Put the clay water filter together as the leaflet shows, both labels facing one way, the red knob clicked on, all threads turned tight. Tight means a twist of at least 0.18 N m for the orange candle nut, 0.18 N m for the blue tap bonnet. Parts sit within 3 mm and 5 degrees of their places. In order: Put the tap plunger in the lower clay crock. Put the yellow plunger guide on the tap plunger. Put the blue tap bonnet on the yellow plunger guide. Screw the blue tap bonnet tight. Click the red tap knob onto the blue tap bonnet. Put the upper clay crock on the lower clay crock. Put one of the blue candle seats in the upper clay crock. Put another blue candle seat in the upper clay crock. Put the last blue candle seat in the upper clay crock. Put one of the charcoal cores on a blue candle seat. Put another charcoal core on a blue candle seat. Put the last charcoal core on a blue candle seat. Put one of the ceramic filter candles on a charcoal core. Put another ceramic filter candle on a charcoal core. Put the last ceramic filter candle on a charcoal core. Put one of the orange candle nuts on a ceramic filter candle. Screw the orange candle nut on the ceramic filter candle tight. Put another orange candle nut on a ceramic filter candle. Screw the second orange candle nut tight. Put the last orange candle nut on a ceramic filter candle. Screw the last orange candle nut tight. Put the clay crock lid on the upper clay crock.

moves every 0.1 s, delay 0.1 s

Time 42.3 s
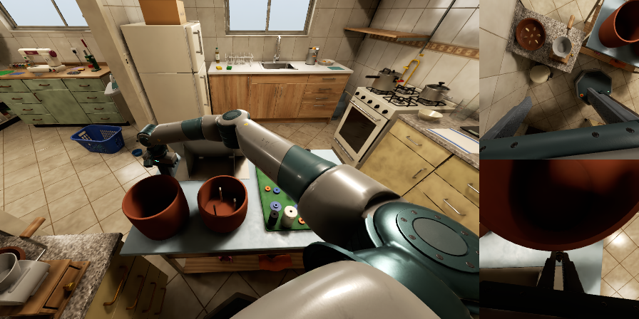C543 R413653375499600501401499514014e496566356 L354549235500600500586500551128e369494152 E469543

R502503495
hold
R501503495
R500503495
R499503495
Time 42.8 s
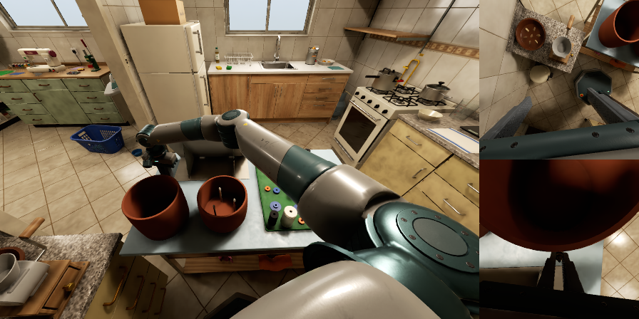C543 R413653375499600501401499514014e495566356 L354549235500600500586500551128e369494152 E469543

hold
R498503496
R497503496
R497503497
R498503498
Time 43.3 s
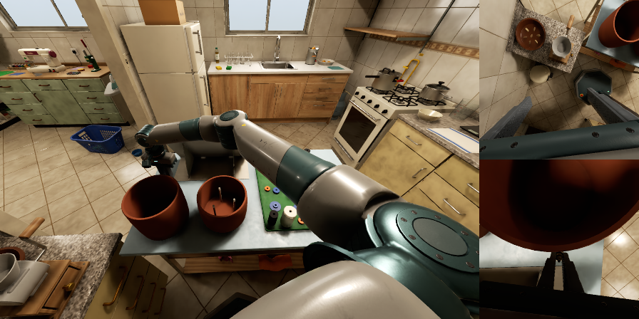C543 R412653375500600501401500514014e493566355 L354549235500600500586500551128e368494152 E469543

R498503499
hold
R497503500
R499502500
R500503501
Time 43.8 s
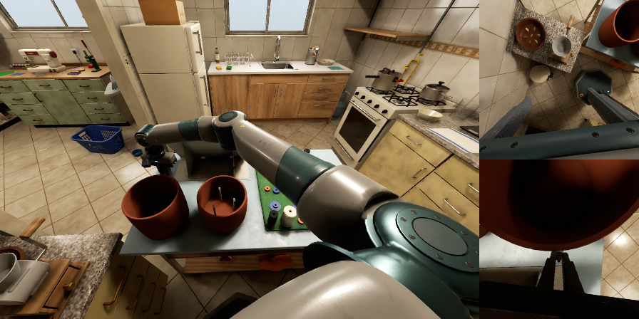C543 R412653375501600500401501514014e492566355 L353549235500600500586500551128e368494152 E469543

R501503501
R502502501
R503502500
R504502501
R505503501
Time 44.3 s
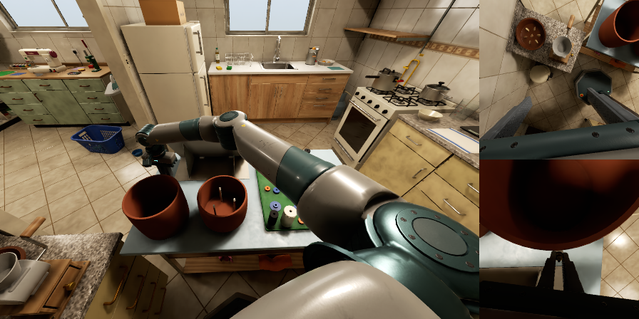C543 R412653376500600500401500514014e493566356 L353549235500600500586500551128e368494152 E469543

R505503500
R506503499
R507502499
R507503499
R506503498
